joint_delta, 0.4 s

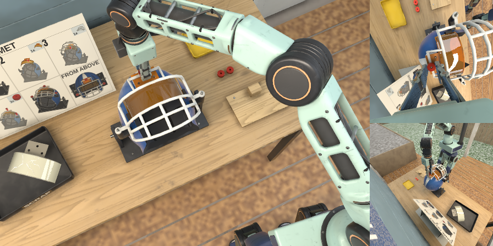R joints -15 57 36 56 -31 75 -53, 583 342 1040, 0 1 -100, -99 -15 -1, 25. Torso joints 434. Base. Camera 115 367 1976, 30 -9 -95, -29 -96 0

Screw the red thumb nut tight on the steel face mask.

R466481414501577483992475 B500500500
